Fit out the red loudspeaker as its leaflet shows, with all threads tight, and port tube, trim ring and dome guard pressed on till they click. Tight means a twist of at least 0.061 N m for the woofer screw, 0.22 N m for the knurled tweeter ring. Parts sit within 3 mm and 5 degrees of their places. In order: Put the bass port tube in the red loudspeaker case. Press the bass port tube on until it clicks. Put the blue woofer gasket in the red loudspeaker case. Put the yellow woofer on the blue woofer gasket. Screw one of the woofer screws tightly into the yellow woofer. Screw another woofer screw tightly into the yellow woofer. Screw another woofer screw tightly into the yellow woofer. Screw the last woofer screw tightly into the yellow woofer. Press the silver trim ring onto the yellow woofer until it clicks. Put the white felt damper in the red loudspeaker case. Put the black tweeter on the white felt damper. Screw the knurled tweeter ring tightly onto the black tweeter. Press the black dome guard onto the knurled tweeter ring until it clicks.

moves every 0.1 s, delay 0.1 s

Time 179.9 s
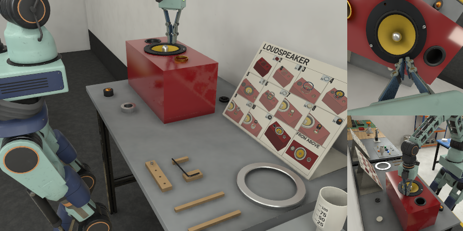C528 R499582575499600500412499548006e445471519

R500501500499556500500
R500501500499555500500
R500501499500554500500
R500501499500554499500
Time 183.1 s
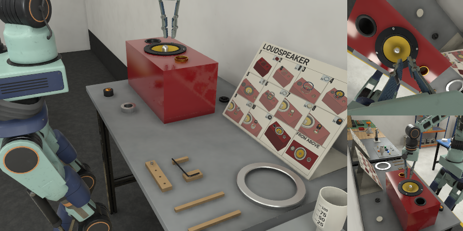C528 R496569545500600500599500486017e423461520

R495501448499477501500
R496502448499477500500
R496504448499477500500
R495505448499476500500
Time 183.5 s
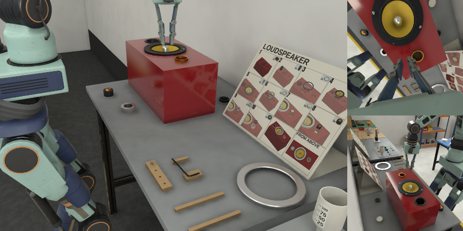C528 R494570522500600500598500521017e422453506

R495507449499477501500
R496508449499477501500
R496509448499476500500
R495510449500476500500
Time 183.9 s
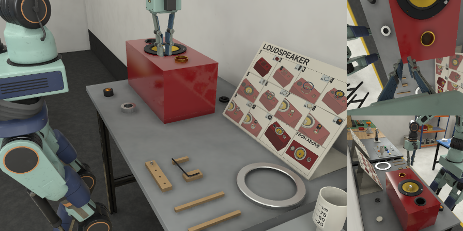C528 R493573500500600500584500553017e422450495

R495512450500477500500
R496514450499477500500
R496516449498476500500
R496517451499477500500
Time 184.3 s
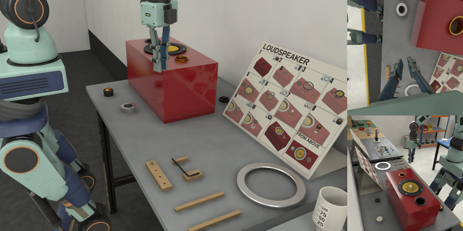C528 R490578478500600501561499579017e425450488

R496520452499477501500
R496522453499476501500
R496524454499476500500
R496527455499476500500
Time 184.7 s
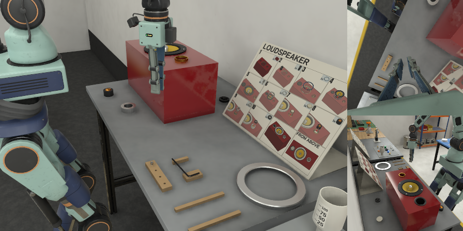C528 R489587457499600501530499596017e434452482

R496531458499477500500
R497535461499476500500
R497538465499476500500
R497542470499476500500
